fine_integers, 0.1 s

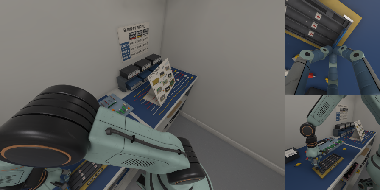R 333 376 57, -3 -3 -100, 0 100 -3, 0, tips 0 -9 147, 6 5 146, -6 5 146. Base. Camera 26 149 680, 47 -53 -70, -75 -66 0
33319,37607,5662,14,-31155,493,25,0,-896,14694,612,470,14638,-604,477,14610,0,0,0

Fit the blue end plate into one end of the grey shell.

33327,37733,5063,11,-31144,685,0,0,47,14240,-394,-233,14013,378,-229,14001,2,16,0
